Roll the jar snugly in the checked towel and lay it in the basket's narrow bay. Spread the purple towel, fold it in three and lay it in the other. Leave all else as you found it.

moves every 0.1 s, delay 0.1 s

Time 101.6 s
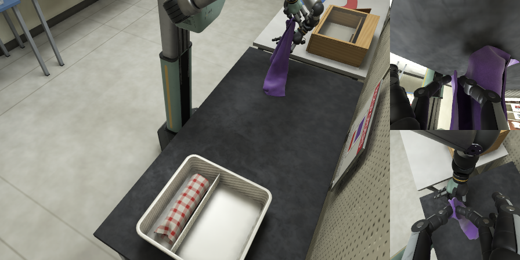C549 R635696619533587536567505426002t500488644i523578645m500508644r477577645e557606545 L632755628439577482528500404012t500516644i523398629m500486646r477399630e627651678

Lt500496500m500504500
Lt500496500m500504500
Lt500496500m500504500
Lt500496500m500504500
Lt500496500m500505500
Lt500495500m500505500
Lt500494500m500506500
Lt500497499m500504498
Lt500492497i500502502m500511495r500500499
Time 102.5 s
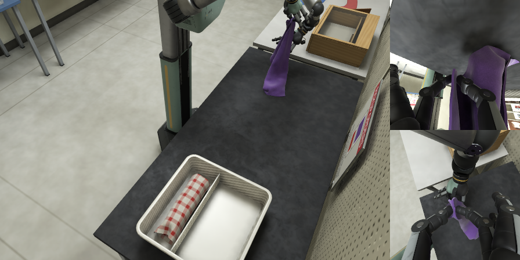C549 R635696619533587536567505426002t500488644i523578645m500508644r477577645e557606545 L632755628439577482528500404002t500511647i523398629m500491648r477399630e627651678

Lt500487494i500504504m500518491r500503503
Lt500486494i500506505m500522490r500506505
Li500506505m500521490r500507505
Li500506505r500507505
Li500506505r500507505
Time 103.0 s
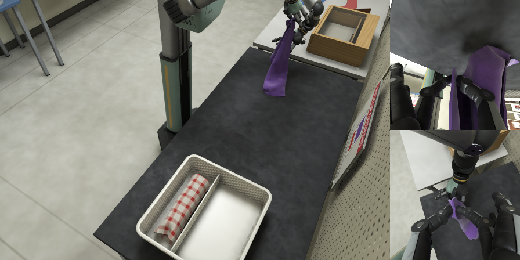C549 R635696619533587536567505426002t500488644i523578645m500508644r477577645e557606545 L632755628439577482528500404000t500510646i523403634m500492648r477406636e627651678

Li500507505r500507504
Lr500507504
hold
Li500504502r500506503
L498499499i500505503
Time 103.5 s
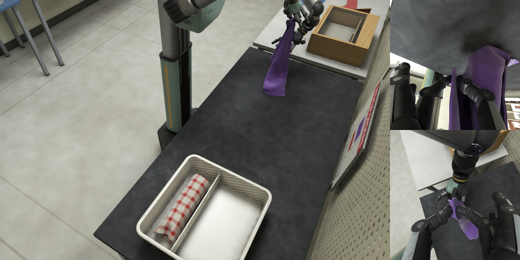C549 R635696619533587536567505426002t500488644i523578645m500508644r477577645e557606545 L632755628439577482528500404000t500510646i523411640m500492648r477415642e627651678

Li500505503r500505502
Li500505503r500504502
L498499500
Li500502501r500502501
R497498496501502500500 L498497499500498500500
